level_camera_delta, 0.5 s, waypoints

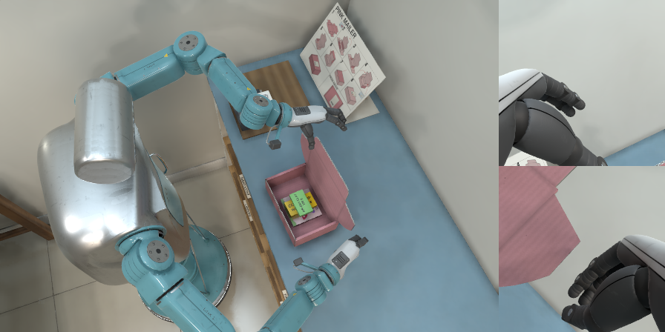R 273 1211 326, 53 72 44, 56 -69 46, 10, tips 15 34 124, 21 59 126, 4 59 125. L 171 962 559, 50 85 -15, -83 43 -36, 86, tips 15 3 125, 21 -97 126, 4 -99 125. Base. Camera 1354, -4 90 44, 100 4 0

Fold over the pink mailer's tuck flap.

R501500498500500500501t499500500i500500500m501500500 L504512498500500500486t500494500i500506499m500508500 B499500500
